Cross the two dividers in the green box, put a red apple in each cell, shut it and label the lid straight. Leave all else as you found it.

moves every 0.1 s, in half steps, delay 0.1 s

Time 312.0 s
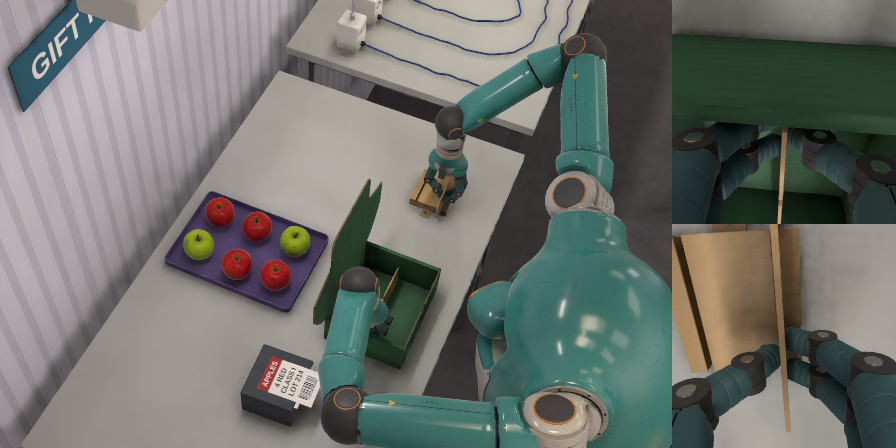C554 R580930588506600497592493461000t500491645i512506647m488506646e637828597 L537929498516596521409507540000t500509645i512494647m488494647e523857413

R500444492500494500500
R496432483500484500500
R491438457500462500500
R488452434500442500500
R485460419500432500500
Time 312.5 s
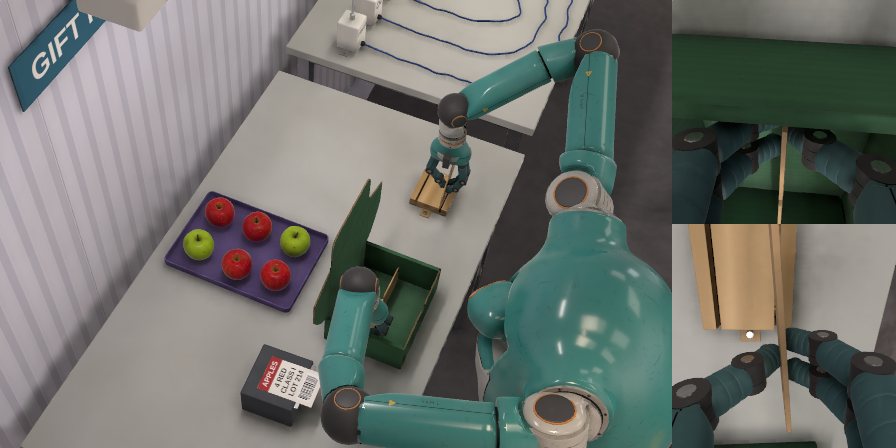C554 R579916583506600498597494475000t500491645i512506647m488506646e642823595 L537929498516596521409506540000t500509645i512494647m488494647e523857413

R481464416500430500500
R478470413500430500500
R473476408498430498500e430512510 Le500498500
R462482402498430498500
R452486398500430500500
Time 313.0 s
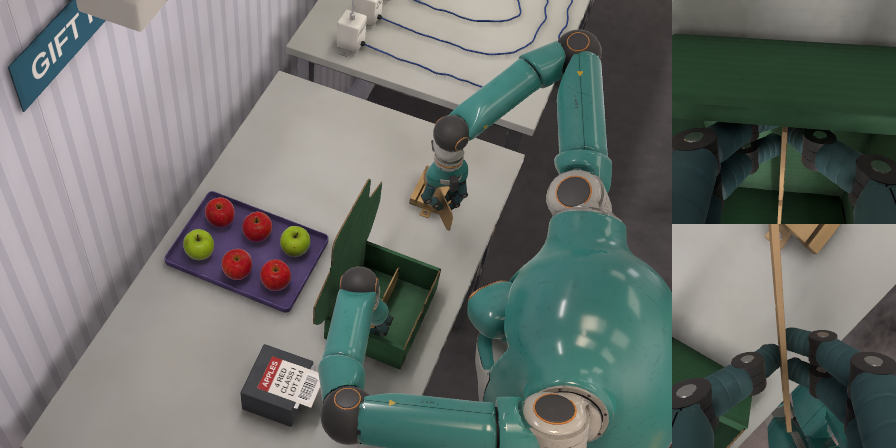C554 R574907560506600503592493538000t500491645i512506647m488506646e631825597 L537929498516596521409507540000t500509645i512494647m488494647e523857413

R449496395500432500500
R446498392500434500500e362524474
R445500396498444500500e368520459
R447502403498454500500e380518452
R451504412500468500500e395518447
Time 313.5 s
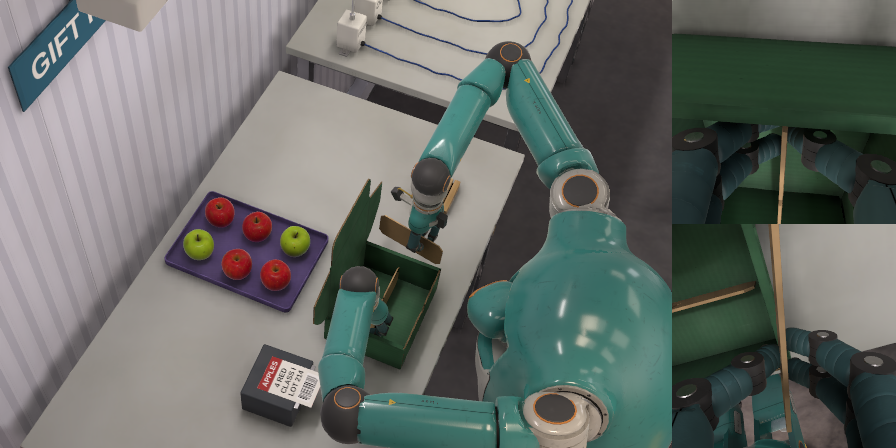C554 R560905532504600506553493585000t500491645i512506647m488506646e596832591 L537929498516596521409506540000t500509645i512494647m488494647e523857413

R455508423500484502500e411518446
R457514435500494502500e431516450
R466526448
R478530469
R492534488
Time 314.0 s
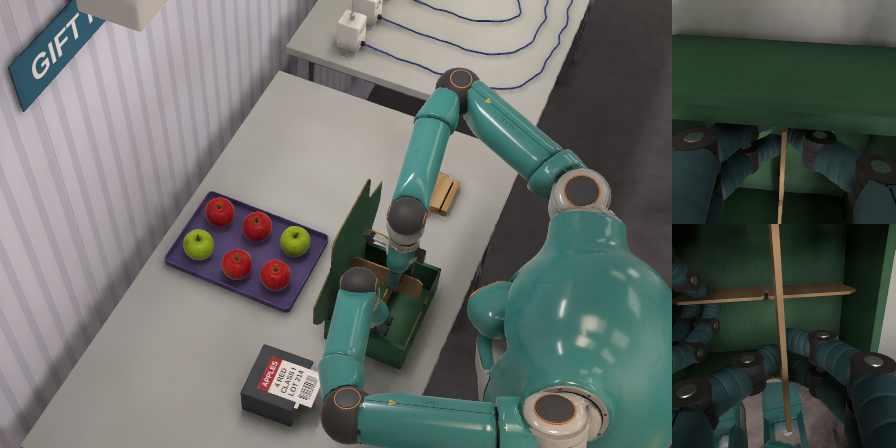C554 R549908512503600507539493592000t500491645i512506647m488506646e573837577 L537929497516596521409507540000t500509645i512494647m488494647e523857413

R498522498
R500506500498500502500
hold
hold
R506506501502502498500
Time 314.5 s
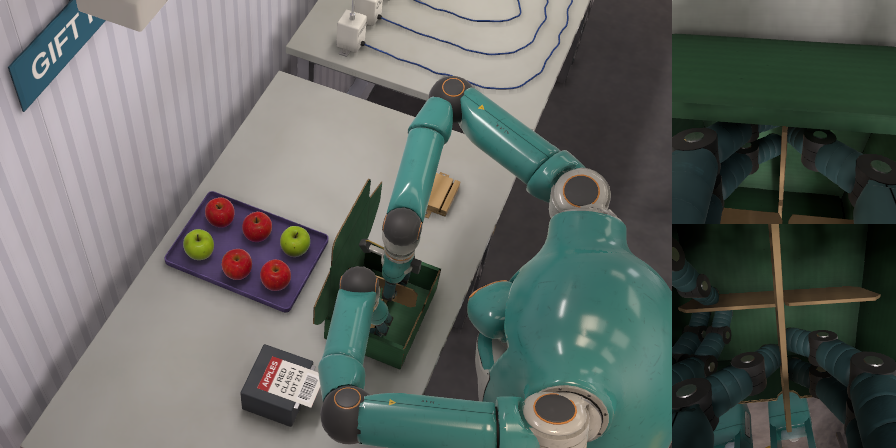C554 R548913510502600506539494592000t500491645i512506647m488506646e572840576 L537929498516596521409507540000t500509645i512494647m488494647e523857413

R510512502505502497500
R506518501
R502520500
R502524500
R500530500 Lt500491496m500509496
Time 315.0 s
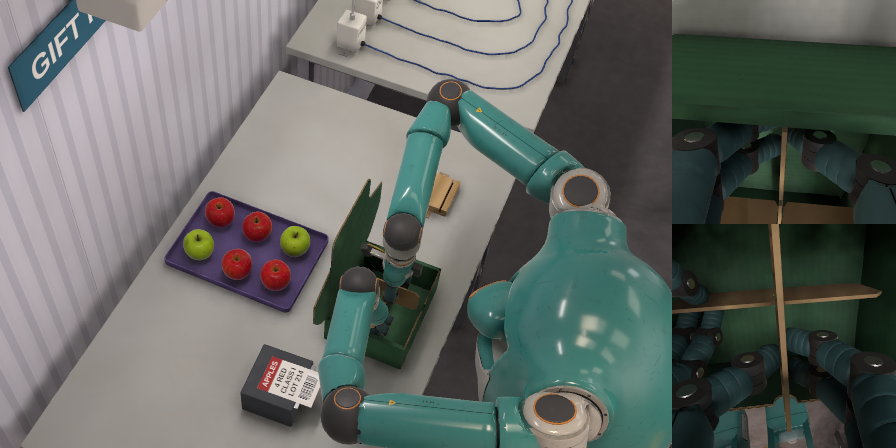C554 R549916510504600508539491591000t500491645i512506647m488506646e571842575 L537929498516596521409507540000t500509645i512494647m488494647e523857413

R500538500
R500544500
R500546500
R500542500
R500532500 L500502500
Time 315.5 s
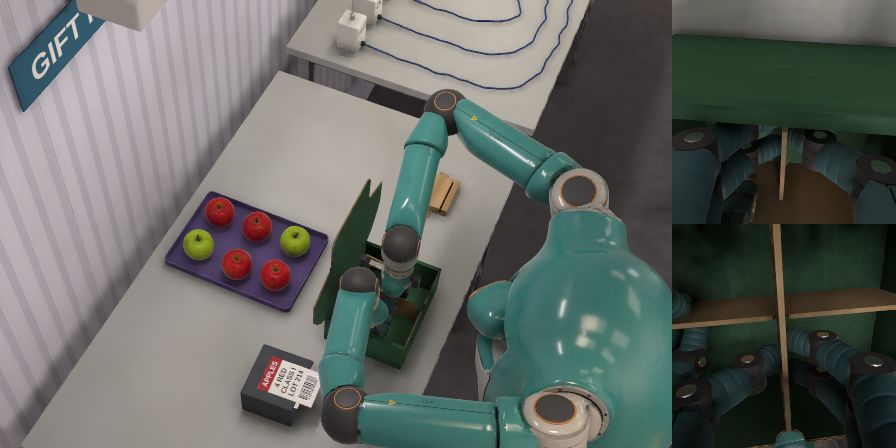C554 R549927510504600508539491591000t500491645i512506647m488506646e570848574 L537929498516596521409507540000t500509645i512494647m488494647e523857413

R500524500 L500504500
hold
R500504500
hold
hold
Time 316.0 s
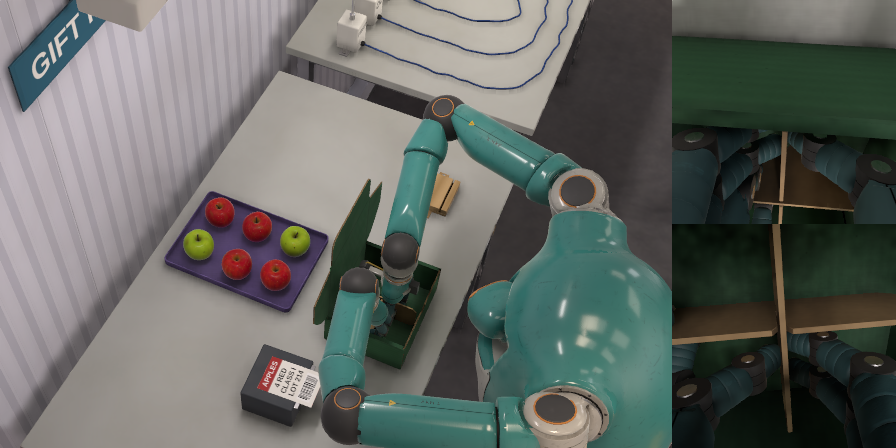C554 R549932510503600507539492592000t500491645i512506647m488506647e570852574 L537930497516596521409506540000t500509645i512494647m488494647e523857412

R500502500502500498500t500505498i500496498m500496498 Lt500495498i500504498m500504498
Rt500499500i500499500m500499500 Lt500501500i500501500m500501500
Rt500498500i500501500m500501500 Lt500502500i500498500m500498500
Rt500497500i500503500m500503500 Lt500503500i500497500m500497500
Rt500496500i500504500m500504500 Lt500503500i500496500m500496500
Rt500492500i500510500m500509500 L502500502t500508500i500491500m500490500
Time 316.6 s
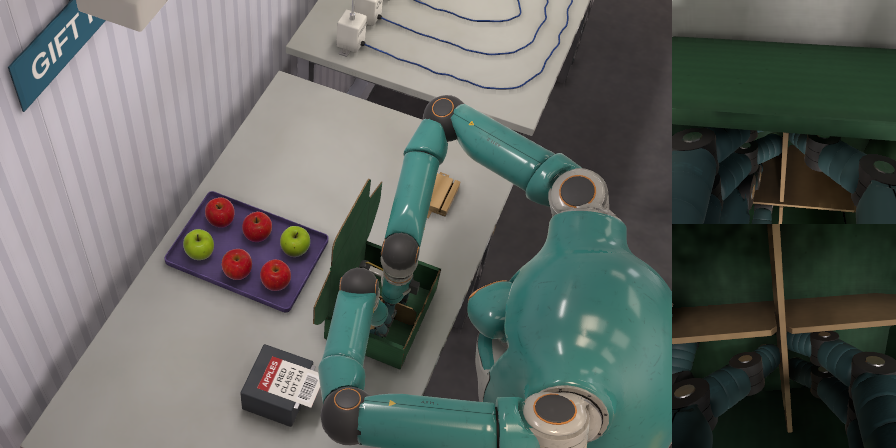C554 R549932510504600508539491592001t500489645i512508647m488508647e570852574 L537930497516596521409506540002t500512645i512492647m488493647e523857412

Rt500490500i500508500 Lt500506500m500488500
Rt500489501 Lt500504500m500487500
Rt500490501 Lm500488501
Lm500489502
R495490497t500494501 L505490505m500492502
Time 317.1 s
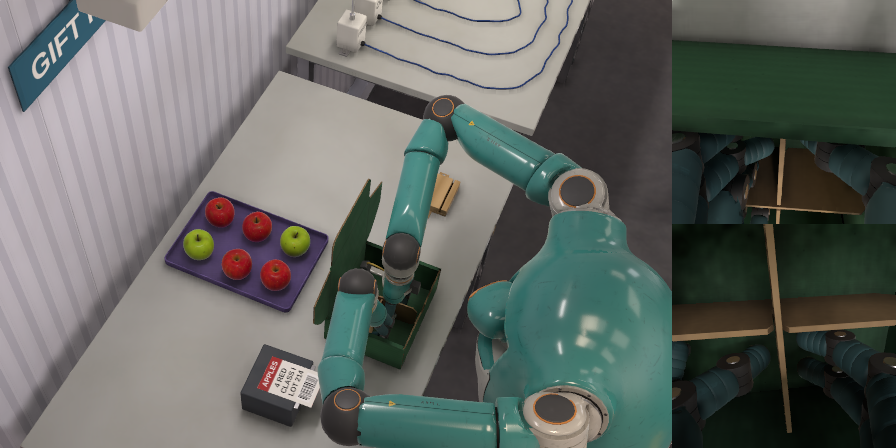C554 R550932511504600508539491592018t500481645i512516647m488516647e571852574 L536930497516596521409507540017t500518645i512484647m488484645e523857412

R497474495t500496500 L501474504m500496501
R499450496t500498500e496462499 L498452500m500499500
R499422496t500499500 L499430496502500500500m500502500
R502406511500502500500t500489500i500511500m500511500 L492414480509502496500t500502500i500498500m500502500
R511406535500506502500t500479499i500519500m500519500 L479410455521504490500m500502500
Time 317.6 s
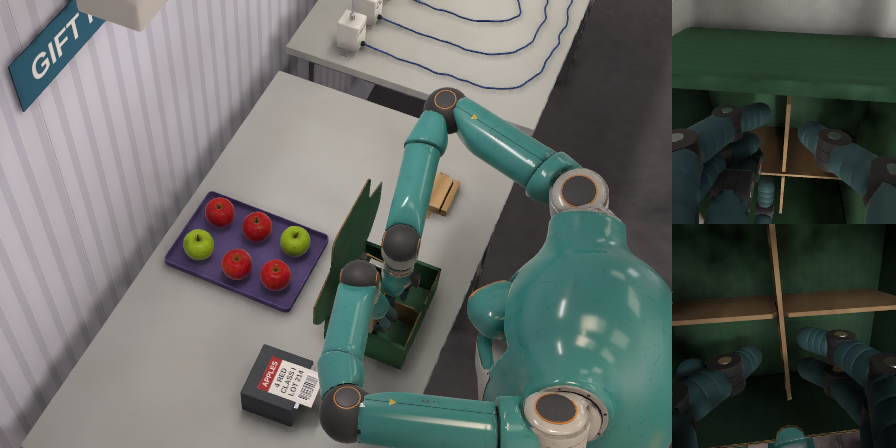C554 R549922510504600508539491591024t500476646i512517647m488517647e570845574 L537921497516596522409506541021t500518645i512483647m488476647e522852411

R521426566497510503500t500476499i500526500m500526500 L468418432530506486500i500498500m500503500
R529460594494514507500t500485500i500521500m500521500 L459434413539508482500m500503500
R533484612494516507500t500494500 L457444407543508481500
R534490616496518507500 L455446404543510479500m500502500
R534490616496518509500 L456450409541510480500
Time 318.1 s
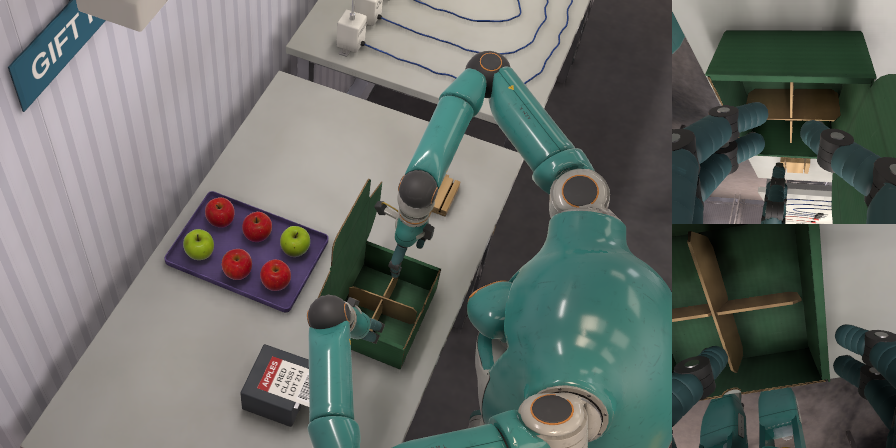C554 R554906530499600504549497587074t500453645i512543647m488543647e594833590 L528900479530583548412504547022t500520645i512481647m488480647e525851378

R534490618494518509500 L460456418538508484500
R525490620494518509500 L469464436530506486500
R507492620494520509500 L479474457521506490500
R476494611494522511500 L487486475514504493500
R439496593494522511500
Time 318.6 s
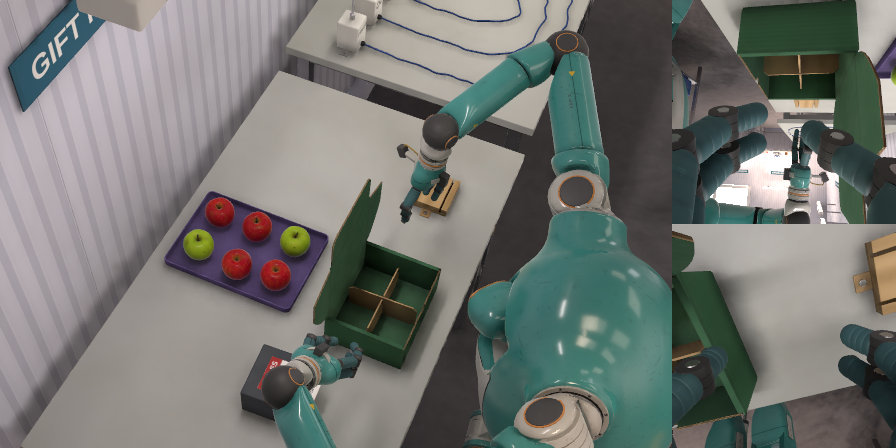C554 R561903562491600499563506577075t500453645i512545647m488545647e630826597 L520888460543560568416500554022t500520645i512481647m488481647e535858358

R410498575496520509500i500501500e458510505
R395498559496518509500
R389498550496518509500
R386504543496518509500
R383506528496520509500
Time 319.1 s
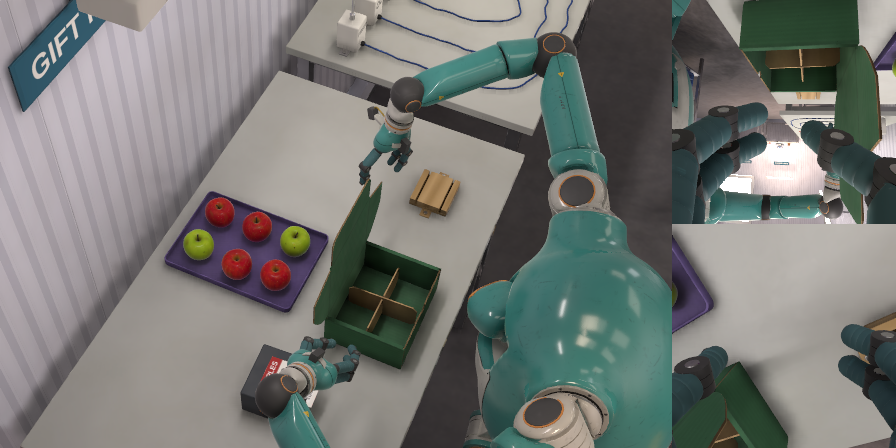C554 R537902581482598496575516564075t500453645i512546647m488545647e620829597 L519887459544557569416500554022t500520645i512481647m488481647e536858358

R382512507496520511500
R383516481496520511500e409526476
R388522458496520511500
R394526442496518509500
R399528437496518509500
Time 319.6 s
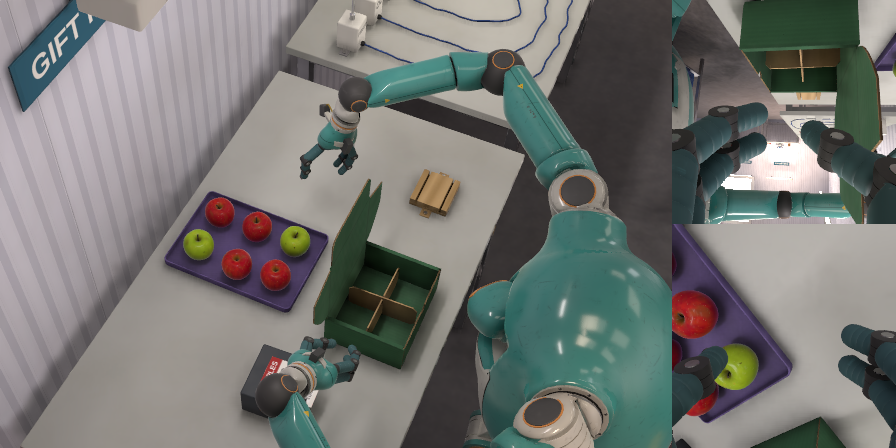C554 R506906581473596495584526548075t500453645i512546647m488545647e596837592 L519887459544557569416500554022t500520645i512481647m488481647e536858358

R405526437496518509500
R413524440496516509500
R430520452496512507500
R450514467499508506500
R471506482499506504500
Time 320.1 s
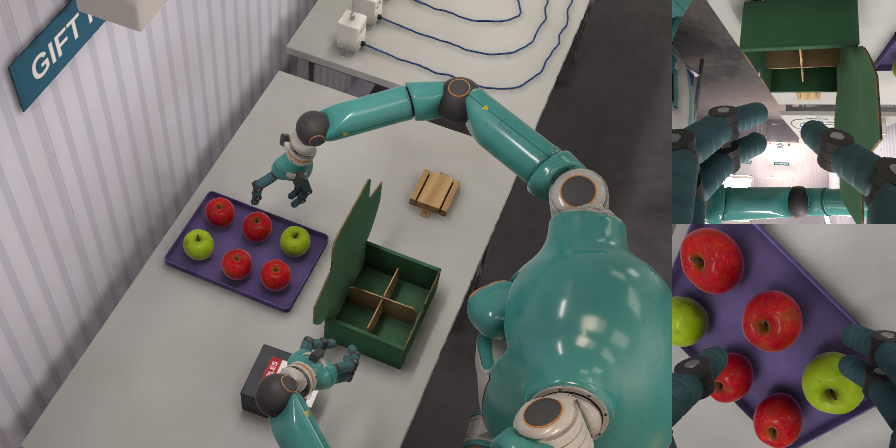C554 R482913565466594495588534534075t500453645i512546647m488545647e575845579 L519887459544557569416500554022t500520645i512481647m488481647e536858357

hold
hold
hold
R500502500
R500510500
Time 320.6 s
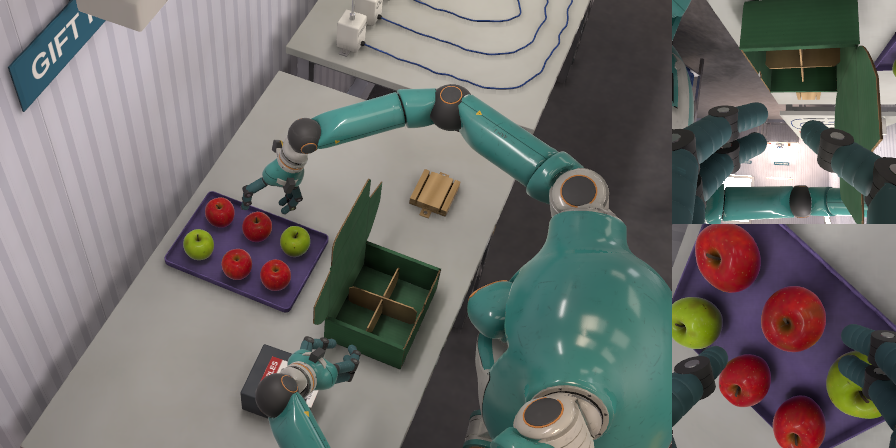C554 R478914562464593495588536531075t500453645i512546647m488545647e572846576 L519887459544557569416500554022t500520645i512481647m488481647e536858358

R498522500
R497538497500498502500
R495554497498498502500
R491560496
R486554497
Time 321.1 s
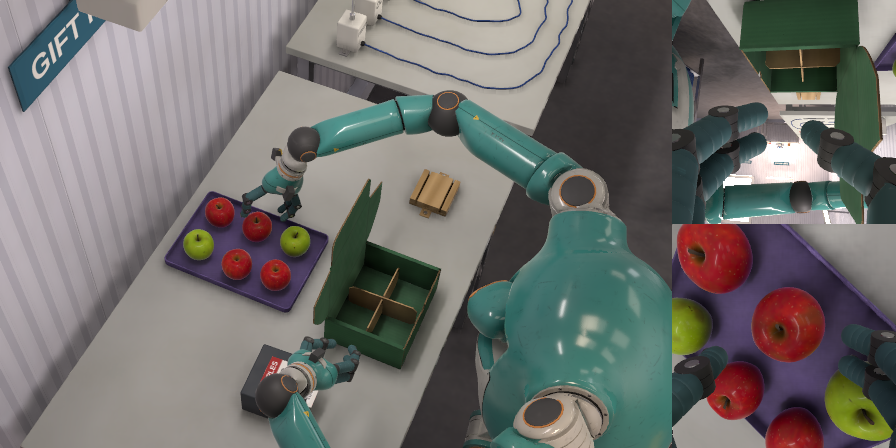C554 R478922562463593494588536532075t500453645i512546647m488545647e571851575 L519887459544557569416500554022t500520645i512481647m488481647e536858357

R484544497
R486536497
R490524498
hold
R500502502
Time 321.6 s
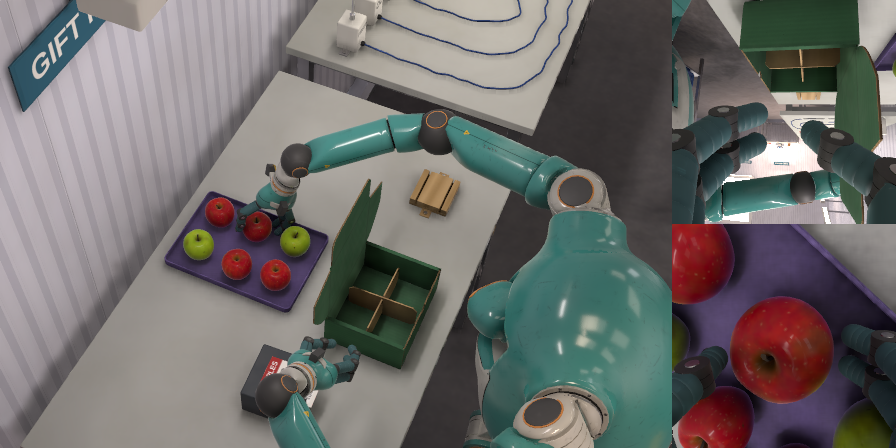C554 R474933561463593494588536531075t500453645i512546647m488545647e567858570 L519887459544557569416500554022t500520645i512481647m488481647e536858357

Rt500504501i500496500m500496500
R500502500t500505501
Rt500505500i500495500m500495500
Rt500504500i500495500m500495500
Rt500499500i500495500m500495500
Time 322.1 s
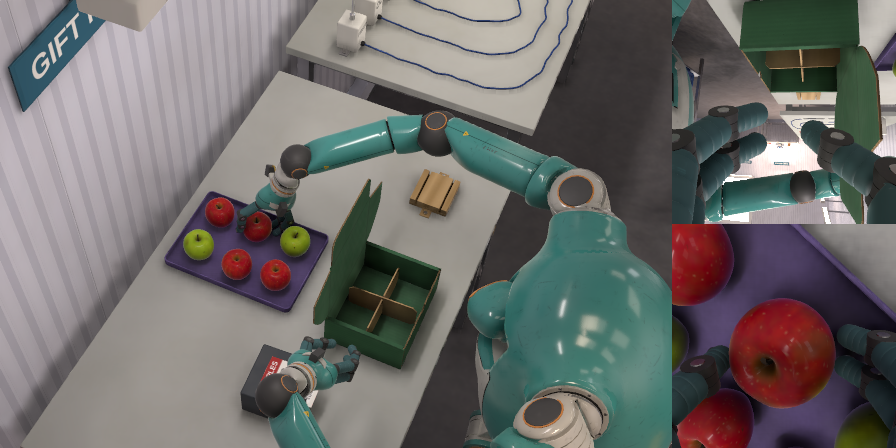C554 R474933561463593494588537531068t500457646i512542647m488542647e567858570 L519887459544557569416500554022t500520645i512481647m488481647e536858357

Ri500495500m500495500
Ri500495500m500495500
Ri500500499m500495500
Ri500501500m500495500
Rm500495500
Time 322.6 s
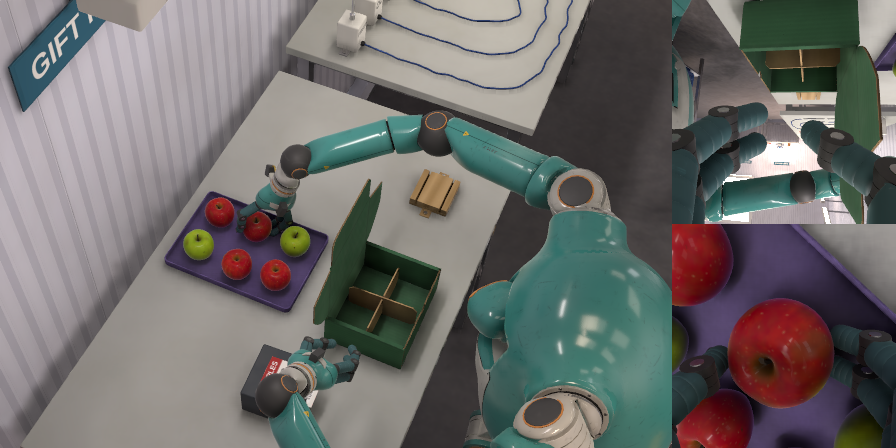C554 R474933561463593494588537531064t500456646i512538647m488535647e567858570 L519887459544557569416500554022t500520645i512481647m488481647e536858358

Rt500503499i500497500m500498499
Rt500507499i500494499m500496499
Rt500510499i500492499m500494499
Rm500493499
Rt500510499i500492499m500491498
hold
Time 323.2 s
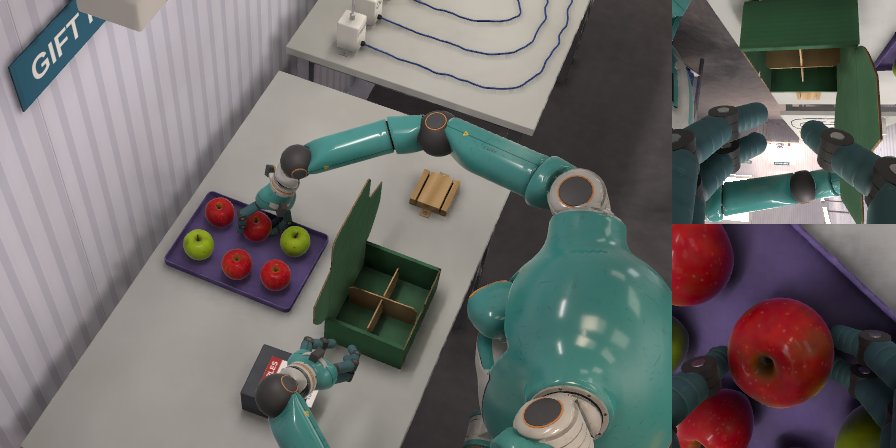C554 R474933561463593494588537531061t500458645i512537646m488534647e567858570 L519887459544557569416500554022t500520645i512481647m488481647e536858357

hold
R500482500i500492499m500492499
R500460500
R502432500
R509414504498502500500
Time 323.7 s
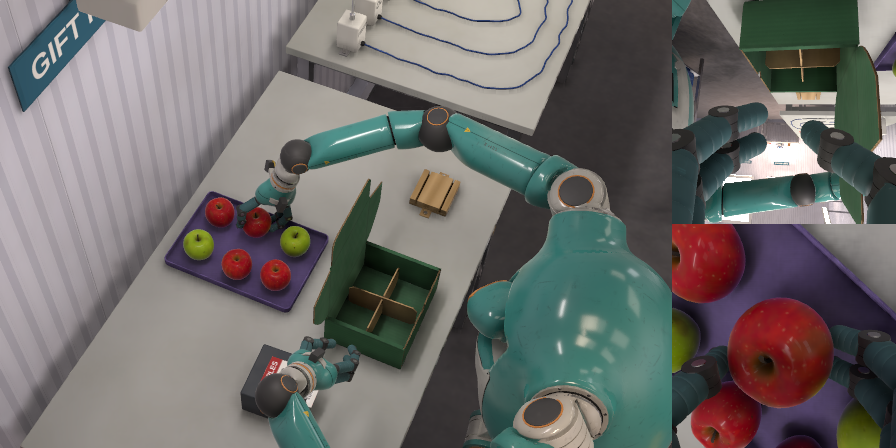C554 R474928561463593494588537532060t500458645i512536646m488533647e568856571 L519887459544557569416500554022t500520645i512481647m488481647e536858357

R529402518496510499500
R552408532495516497500e551436550
R576432547491522496500e569446558
R592460557487526493500e583462561
R601478565487530493500
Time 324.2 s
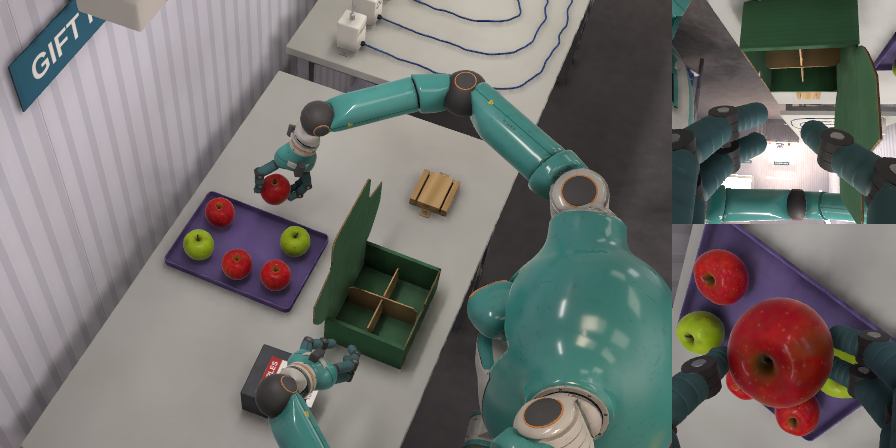C554 R487906569464593494592536517060t500458645i512536646m488533647e579841582 L519887459544557569416500554022t500520645i512481647m488481647e536858358

R603486563487530493500
R606484558487530493500
R611488546487532493500
R615492527487534493500
R618492505487534493500
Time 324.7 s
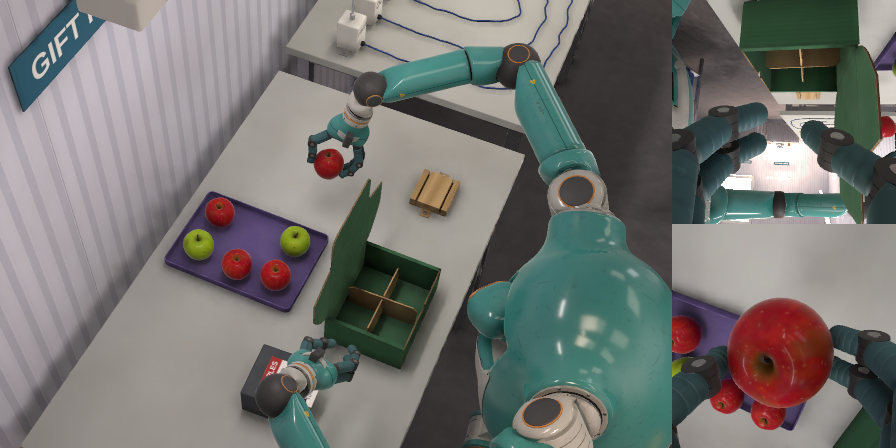C554 R516902585468594494594531486060t500458645i512536646m488533647e605834595 L519887459544557569416500554022t500520645i512481647m488481647e536858357

R619496481488532491500
R616498464488530491500
R610500454487530493500
R607500447487530493500
R593500430485534493500
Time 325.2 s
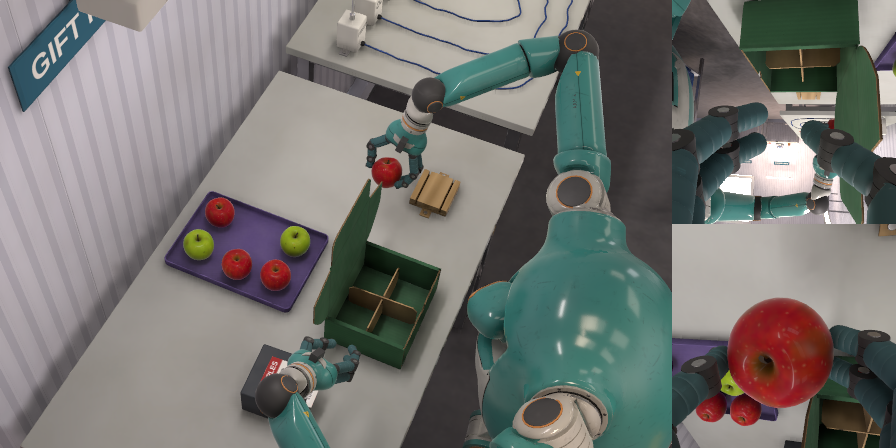C554 R547901577471595492587522455060t500458645i512536646m488533647e633825596 L519887459544557569416500554022t500520645i512481647m488481647e536858357

R572502411483538492500
R531506396484538490500
R489508389486536491500
R461508385485534493500e396530518
R453506387487532493500
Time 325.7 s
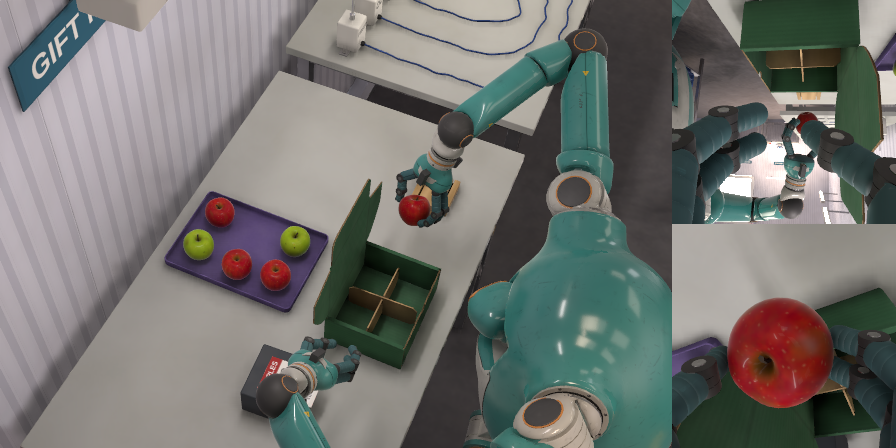C554 R557903551475596488567509427060t500458645i512536646m488533647e636824596 L519888459544557569416500554022t500520645i512481647m488481647e536858357

R450504389489530494500
R450512389487530493500
R448508391487532493500e367532471
R447508394487532493500e372528458
R445512406489528496500e387530453
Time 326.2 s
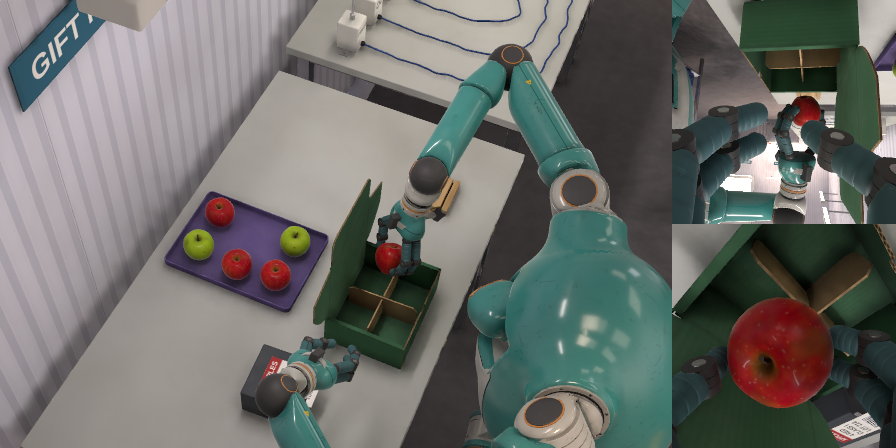C554 R544905521477596484544496410060t500458645i512536646m488533647e601833593 L519888459545557569416500554022t500520645i512481647m488481647e536858358

R443514424490526498500e410530454
R451518451493520496500e439526462
R465516472495512497500e464518476
R482508488496506499500
hold
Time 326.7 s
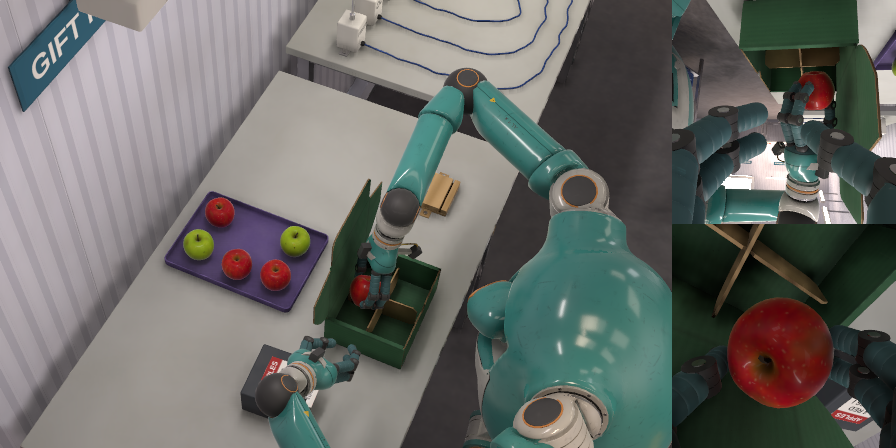C554 R532909506478596482527488404060t500458645i512536647m488533647e579840582 L519887459544557569416500554022t500520645i512481647m488481647e536858357

R500496502500500502500
hold
R500500500
hold
R498508500500502500500
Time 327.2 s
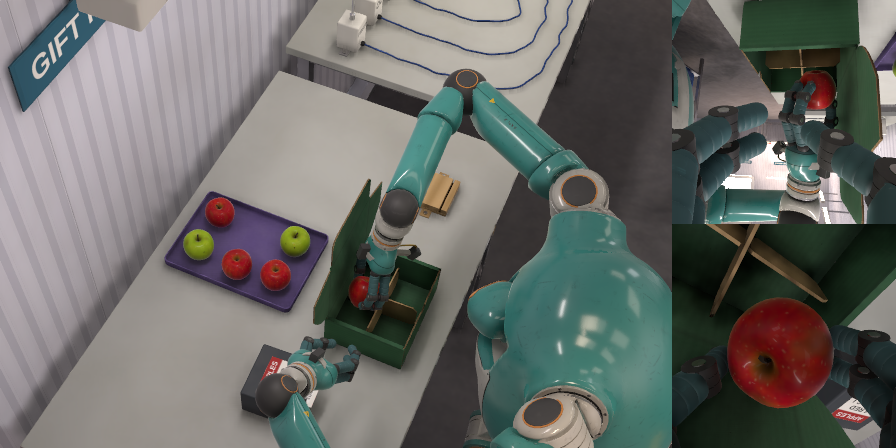C554 R532909506477596482526488404060t500458645i512536647m488533647e579841582 L519887459544557569416500554022t500520645i512481647m488481647e536858357

R494520501500504502500
R488536499501506504500
R482550500501506506500
R482558500501506504500
R487558501500504502500
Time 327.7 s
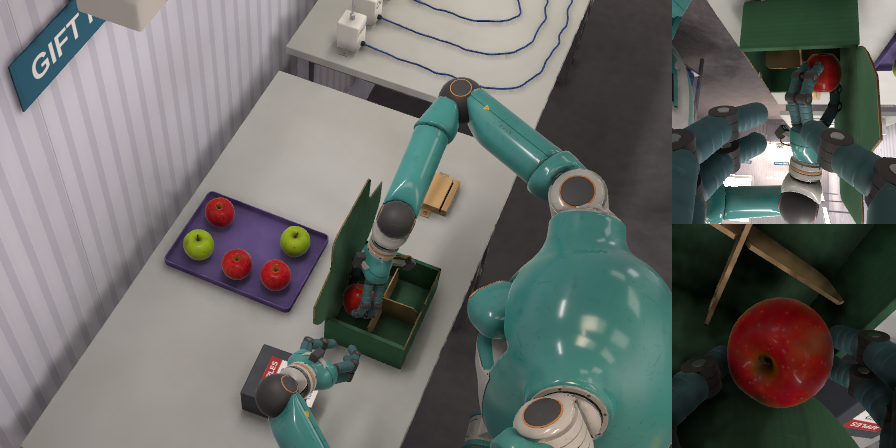C554 R528918506473595483522489403060t500458645i512536647m488533647e578846581 L519887459544557569416500554022t500520645i512481647m488481647e536858357

R490548500e495524495
R494536501500496500500
R496528501501494496500
R496524499499494494500
R496516499499494496500t500505500i500496500m500496500
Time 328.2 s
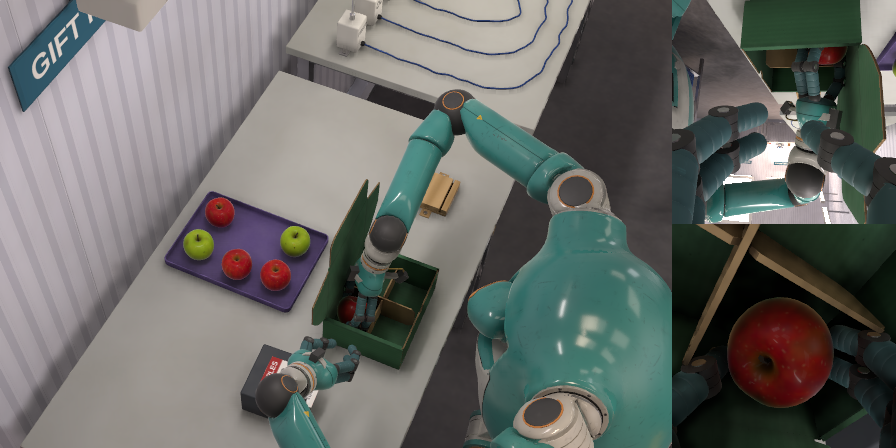C554 R526929506475595483524489404060t500458645i512536647m488533647e576853579 L519887459544557569416500554022t500520645i512481647m488481647e536858357

R498508500498496498500t500501500i500500501m500500501
Rt500498500i500502500m500501500
Rm500501500
Rm500501499
hold
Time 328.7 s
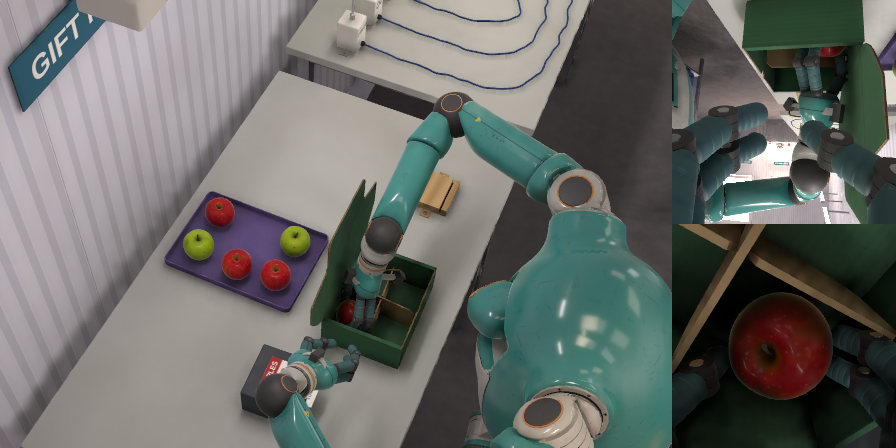C554 R526931505477595481526487404063t500456645i512538647m488534647e576854579 L519887459544557569416500554022t500520645i512481647m488481647e536858357

hold
R500482502m500502500
R502460502t500499500
R503430503m500501500
R509410508t500496500i500506500m500506500e514442513
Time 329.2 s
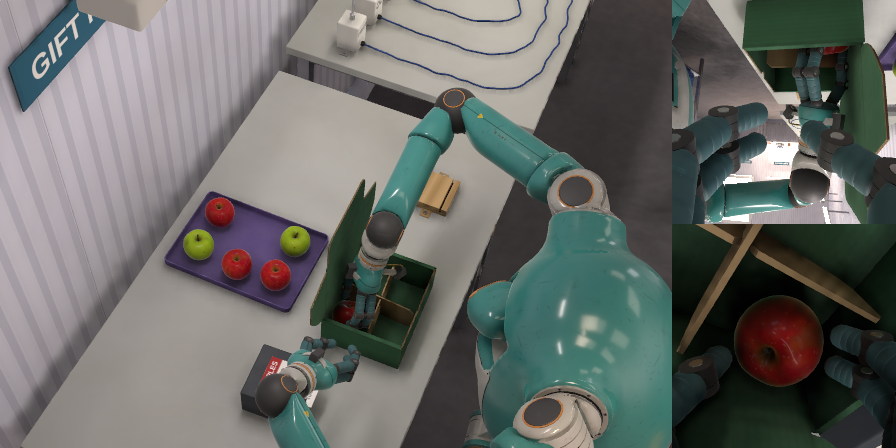C554 R526925506477595481526487404064t500456645i512538647m488536647e576852580 L519887459544557569416500554022t500520645i512481647m488481647e536858357

R522410531502500502500t500496500i500508500m500510500e537436526
R537424557503502505500t500498500i500507500
R552452583503502507500m500506500
R560480601505502507500
R565492608504500509500
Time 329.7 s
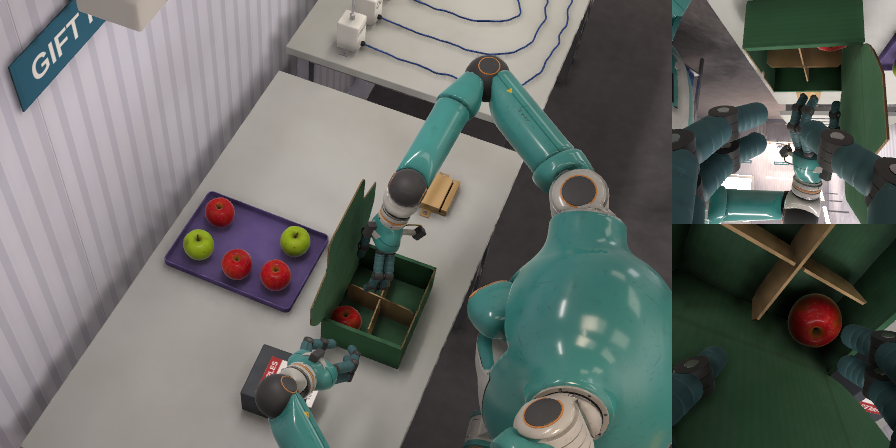C554 R535906520472595484525491404076t500452646i512546647m488545647e590837589 L519888459544557569416500554022t500520645i512481647m488481647e536858357

R565492608504500509500
R565492608506502510500
R563492608506502510500
R558492609504502509500
R550492611504502509500
